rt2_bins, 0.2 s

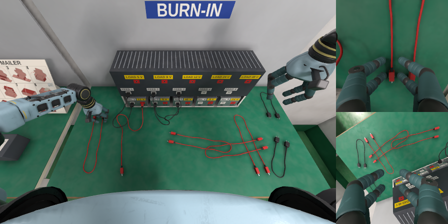R 390 -349 346, 1 0 -100, 42 91 0, 29, tips 18 -23 131, 19 23 131, -19 23 131, -19 -23 131. L 494 381 20, 0 0 -100, -12 99 0, 24, tips 19 20 131, 19 -20 131, -19 -20 131, -19 19 131. Base. Head 0 57. Camera 124 0 650, 55 0 -84, 0 -100 0

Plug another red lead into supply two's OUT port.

0 128 128 128 128 128 128 188 128 128 128 128 128 128 128 128 128 128 128 128 128 128 127 128 128 128 200 128 128 128 128 128 128 128 128 128 128 128 128 128 128 128 128 128
